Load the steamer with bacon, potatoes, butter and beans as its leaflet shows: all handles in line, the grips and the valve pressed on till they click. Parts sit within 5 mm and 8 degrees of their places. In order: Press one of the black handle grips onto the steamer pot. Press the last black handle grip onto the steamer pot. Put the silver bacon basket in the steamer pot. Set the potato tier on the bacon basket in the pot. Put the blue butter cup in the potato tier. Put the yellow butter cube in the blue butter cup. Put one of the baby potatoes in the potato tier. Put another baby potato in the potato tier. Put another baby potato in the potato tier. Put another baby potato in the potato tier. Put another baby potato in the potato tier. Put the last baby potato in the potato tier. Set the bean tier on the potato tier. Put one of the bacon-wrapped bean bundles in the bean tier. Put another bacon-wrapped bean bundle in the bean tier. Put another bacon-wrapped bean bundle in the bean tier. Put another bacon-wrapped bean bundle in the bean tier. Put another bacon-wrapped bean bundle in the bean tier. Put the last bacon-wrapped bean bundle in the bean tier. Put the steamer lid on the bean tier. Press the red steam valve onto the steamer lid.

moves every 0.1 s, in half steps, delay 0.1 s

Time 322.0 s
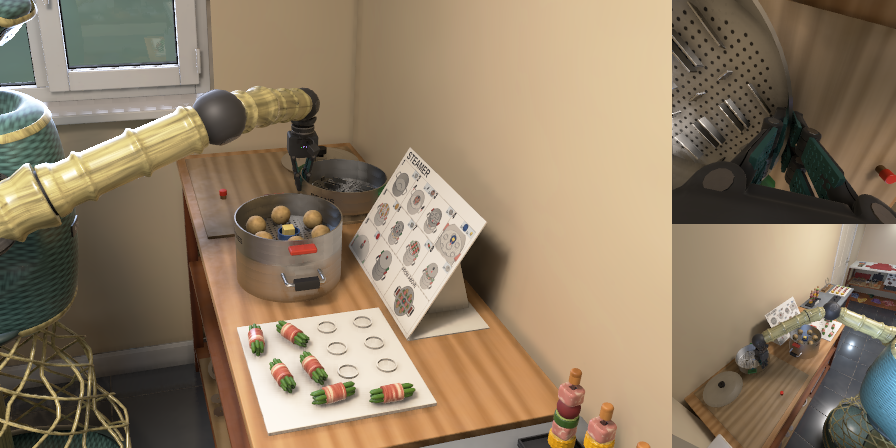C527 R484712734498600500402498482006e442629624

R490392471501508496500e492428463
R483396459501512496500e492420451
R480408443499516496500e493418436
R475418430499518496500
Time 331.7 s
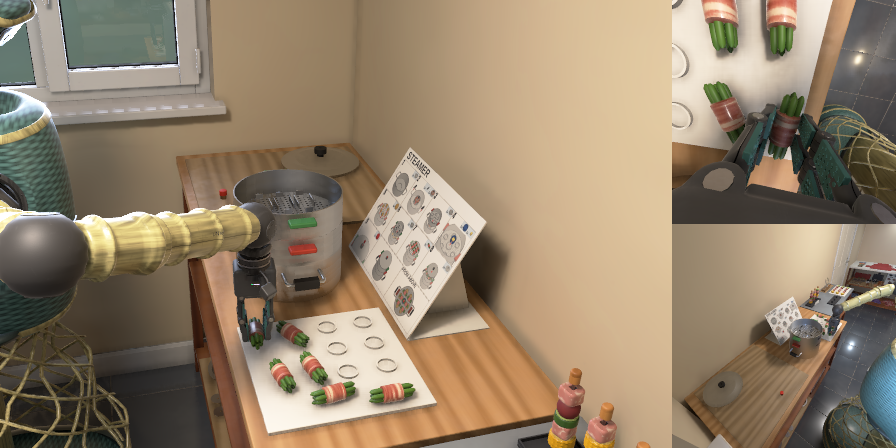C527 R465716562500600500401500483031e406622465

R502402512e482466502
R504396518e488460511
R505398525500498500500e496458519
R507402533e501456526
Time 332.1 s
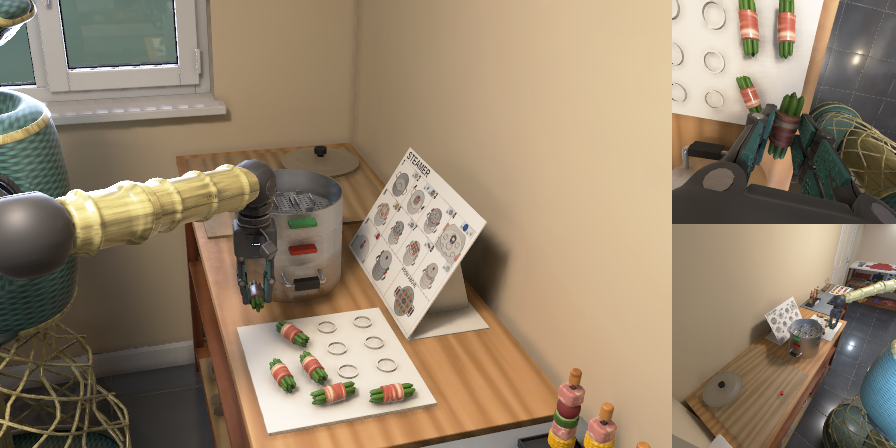C527 R466694565500600500401500483031e402616465

R511406543e510452537
R515410550498498500500e517450543
R515418562498496500500
R517428572500496502500
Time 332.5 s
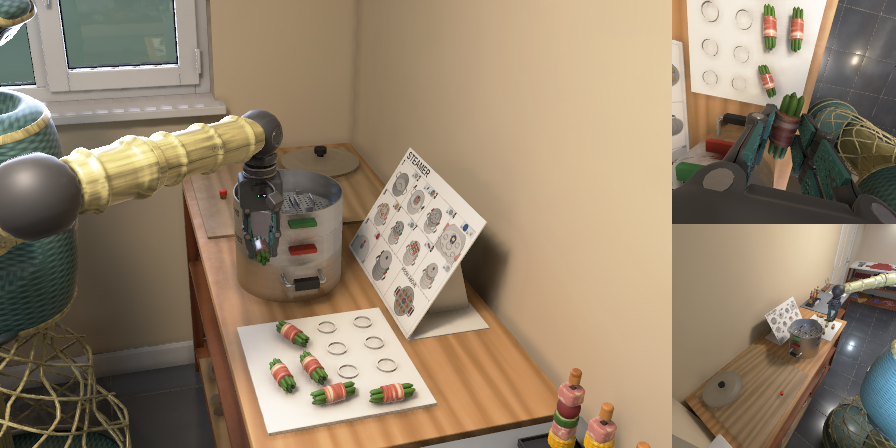C527 R469674574500600500402500482031e404605473

R521440579
R523450587500496500500e540460573
R524462595e545468578
R525474597502496500500e546472582
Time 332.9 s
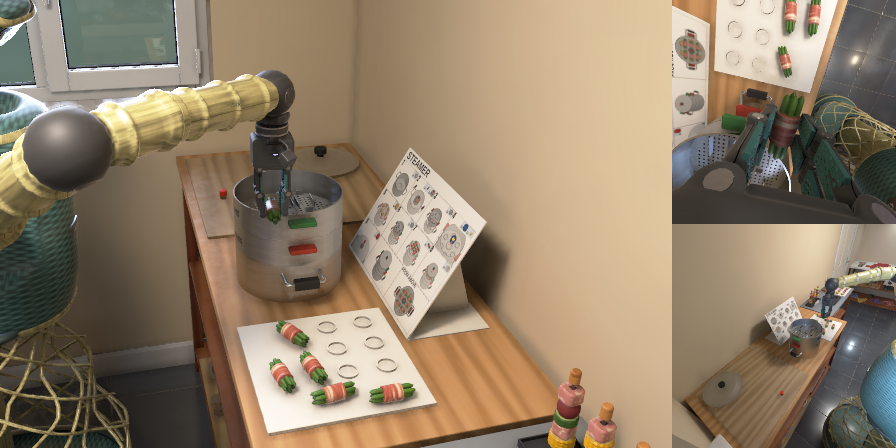C527 R473661592499600499402499479031e411594488

R527486599502496500500e546476584
R525500599502496500500e547484586
R523526591500496498500e548496580
R521552581
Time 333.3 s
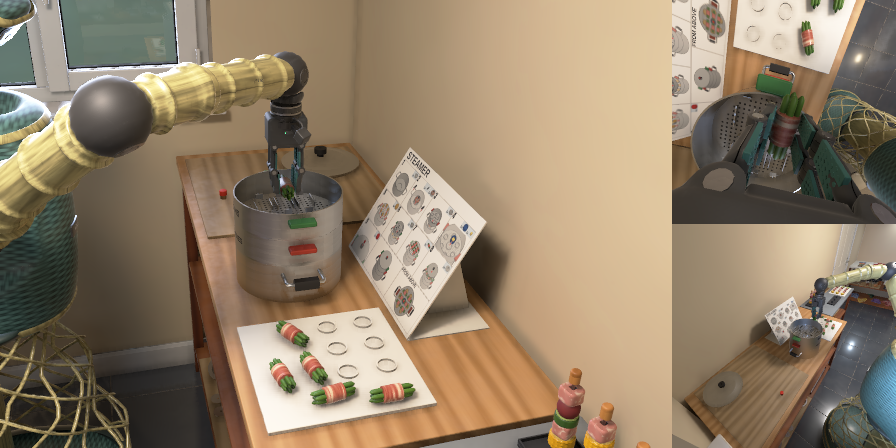C527 R479660614499600500403499476031e421589507

R514570556502498500500
R509576531
R502562512e522524510
R501542504e515520501
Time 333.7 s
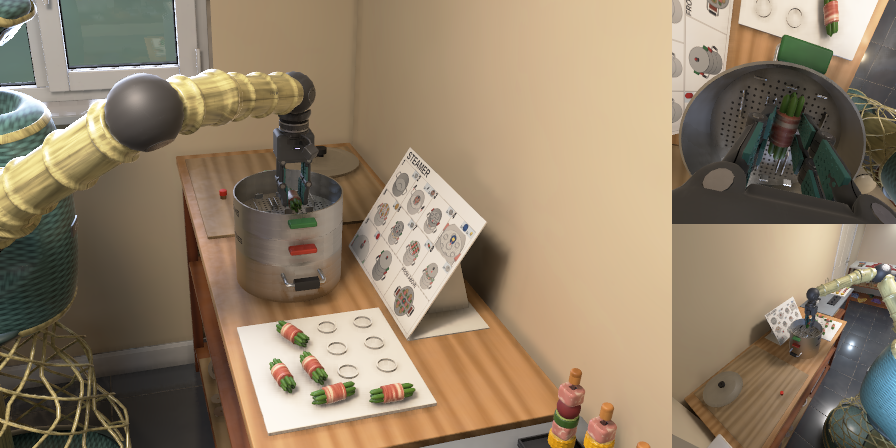C527 R482674625499600499403499475031e430592519

R500520500
R498508500
hold
R500500500
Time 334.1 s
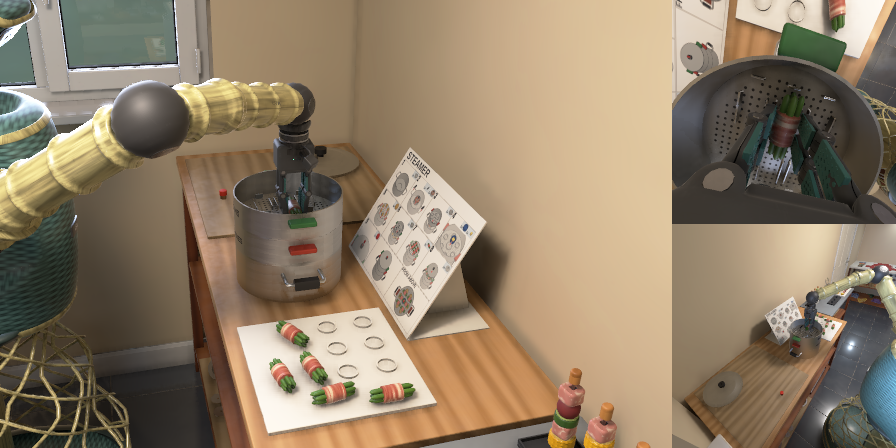C527 R482679625500600500403500475031e432594519

hold
hold
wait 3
R498510500500498500500
R497518503
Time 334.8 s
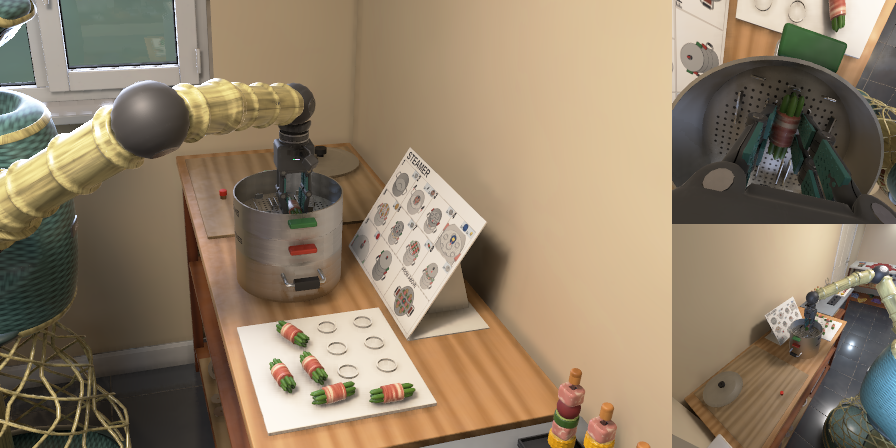C527 R482679625500600500403500475031e432594519

R497520503
R498516500
R500508500
hold
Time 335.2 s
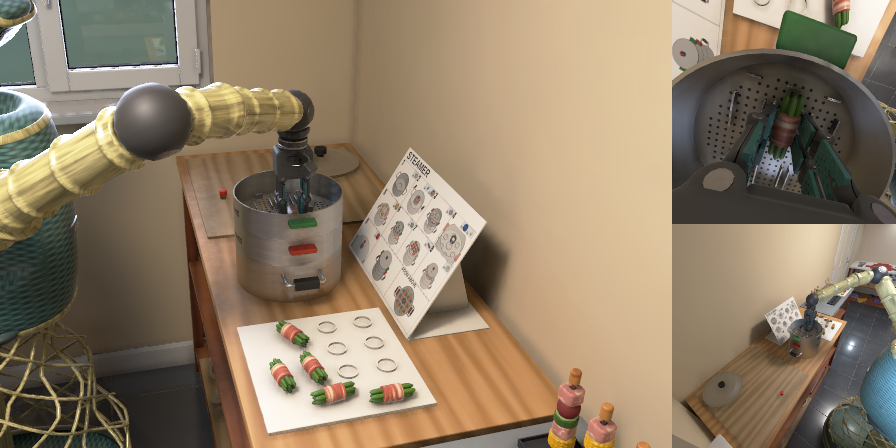C527 R481683625500600500403500474031e433595520

hold
R500500500
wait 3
R500500500
hold
hold
R500500500500500498506
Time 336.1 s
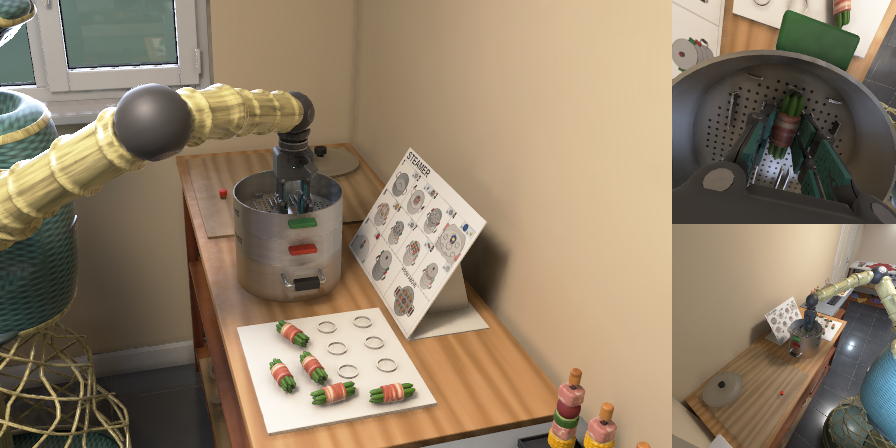C527 R482683625500600500403500474031e433595519

hold
hold
hold
R498496500
R498480500
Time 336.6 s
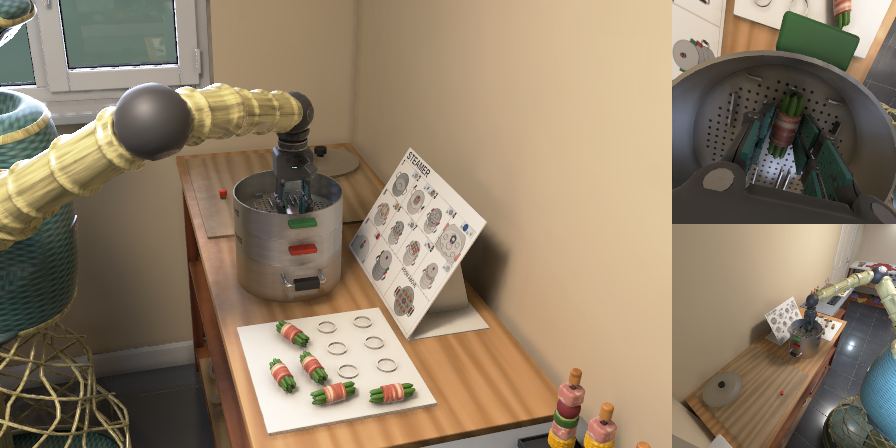C527 R482683625500600500403500474037e433595519

R500460500e493492495
R500434490500496500500e485486487
R501420475500492500511e474482475
R501430445500486500500e467492452
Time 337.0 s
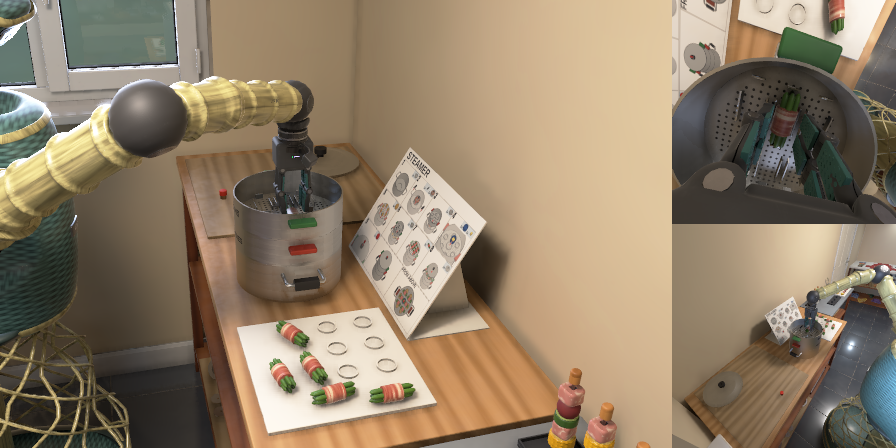C527 R482675624500600500404500473037e431593518

R503452418500482500500e467508429
R505482399500478500500e468522417
R504506393498474500500e468532415
R503522397498474500500e468538419
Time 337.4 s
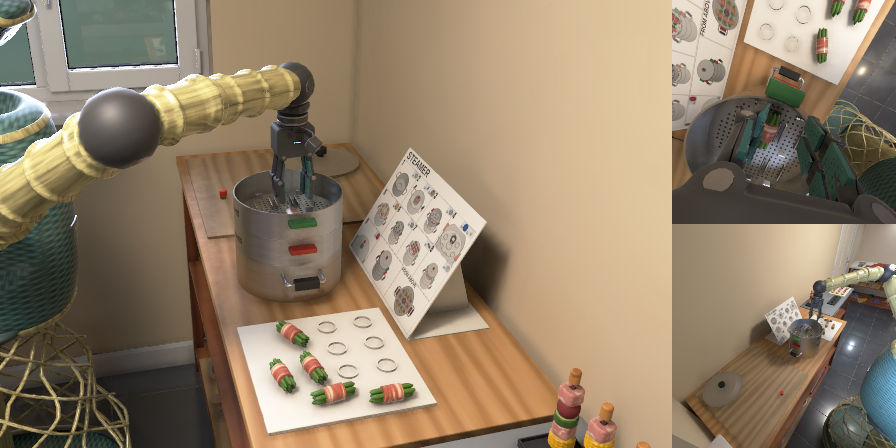C527 R482664608501600500408501461048e423594503

R504532401498476500500e469544421
R502546405498478500500e472548426
R504560411500480500500e476550434
R504572423500482500500e480550443
